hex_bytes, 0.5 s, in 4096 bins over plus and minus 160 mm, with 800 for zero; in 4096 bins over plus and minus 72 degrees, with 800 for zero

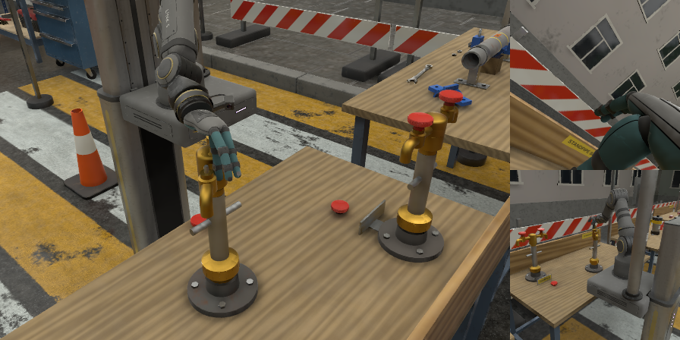R -57 381 604, 21 84 -51, 33 -55 -77, 81, tips 15 -11 103, 18 89 104, 4 90 106. Base. Camera 727, -1 53 85, 100 3 0

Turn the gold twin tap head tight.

7BE49B5D47FE8B26F50007E37F97F6800800800800800800800800800
